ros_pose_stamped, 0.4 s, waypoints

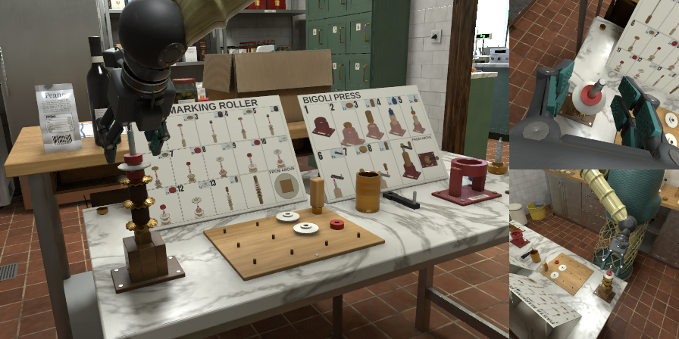R 647 452 239, 64 30 -71, 43 -90 0, 63. Camera -57 331 373, 96 -11 -27, -13 -99 -4
pose: {position: {x: 0.6469, y: 0.4518, z: 0.2389}, orientation: {x: -0.901, y: -0.204, z: -0.373, w: 0.082}}
gripper: {position: 0.0631}

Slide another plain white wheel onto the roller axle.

pose: {position: {x: 0.6071, y: 0.4175, z: 0.2451}, orientation: {x: -0.901, y: -0.204, z: -0.374, w: 0.082}}
gripper: {position: 0.0648}
